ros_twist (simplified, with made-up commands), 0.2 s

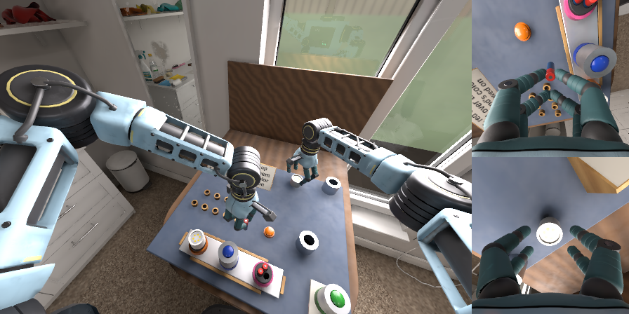R 609 -190 68, 0 0 -100, 82 57 0, 57, tips 19 -36 131, 19 37 131, -19 37 131, -19 -37 131. L 366 23 125, 1 0 -100, -84 55 0, 9, tips 19 13 130, 19 -12 130, -19 -6 128, -19 6 128. Base. Camera 136 10 595, 71 9 -69, 13 -99 0

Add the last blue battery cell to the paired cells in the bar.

right_twist: {linear: {x: 0.000, y: 0.000, z: 0.000}, angular: {x: 0.00, y: 0.00, z: 0.00}}
right_gripper: {position: 0.057}
right_thumb: {thumb_x: 0.000, thumb_y: 0.000, thumb_z: 0.000}
right_index: {index_x: 0.000, index_y: 0.000, index_z: 0.000}
right_middle: {middle_x: 0.000, middle_y: 0.000, middle_z: 0.000}
right_ring: {ring_x: 0.000, ring_y: 0.000, ring_z: 0.000}
left_twist: {linear: {x: -0.216, y: -0.138, z: 0.022}, angular: {x: 0.01, y: 0.01, z: -0.40}}
left_gripper: {position: 0.000}
left_thumb: {thumb_x: 0.000, thumb_y: 0.000, thumb_z: 0.000}
left_index: {index_x: 0.000, index_y: 0.000, index_z: 0.000}
left_middle: {middle_x: 0.000, middle_y: 0.000, middle_z: 0.000}
left_ring: {ring_x: 0.000, ring_y: 0.000, ring_z: 0.000}
cmd_vel: {linear: {x: 0.000, y: 0.000}, angular: {z: 0.00}}
